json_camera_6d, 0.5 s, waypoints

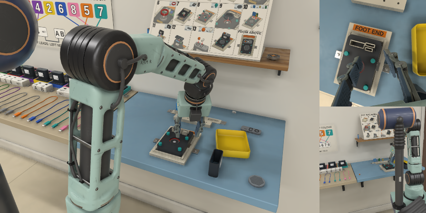R 99 88 910, -3 63 77, 100 -3 6, 56. Base. Camera 578, -1 -88 -48
{"arm": {"position": [0.099, 0.088, 0.910], "rotation": [-0.063, -0.774, 0.630, 0.997, -0.028, 0.065], "gripper": 0.056}, "base": [0.000, 0.000, 0.000]}

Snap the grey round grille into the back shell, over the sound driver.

{"arm": {"position": [0.158, 0.093, 0.848], "rotation": [0.088, -0.689, 0.720, 0.996, 0.047, -0.077], "gripper": 0.056}, "base": [0.000, 0.000, 0.000]}
